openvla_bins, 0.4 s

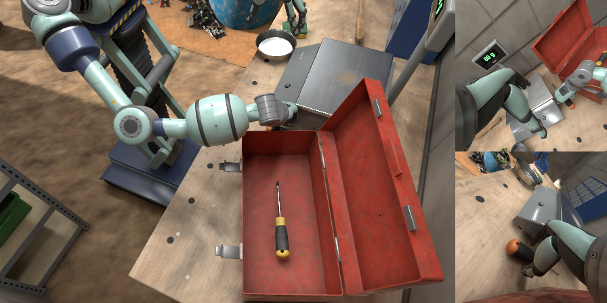R 169 -65 937, 21 60 77, 45 -76 47, 34, tips 15 13 124, 15 80 125, 7 44 74, -10 40 66. L 110 -306 740, 4 52 85, -91 -33 24, 96, tips 15 12 123, 21 -106 124, 4 -106 125, -13 -107 122. Camera 803, -4 -52 -85

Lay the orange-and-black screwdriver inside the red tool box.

130 133 134 128 128 128 88 128 128 128 128 128 128 128 128 128 128 128 128 128 128 128 128 128 128 255 128 128 128 128 128 128 128 128 128 128 128 128
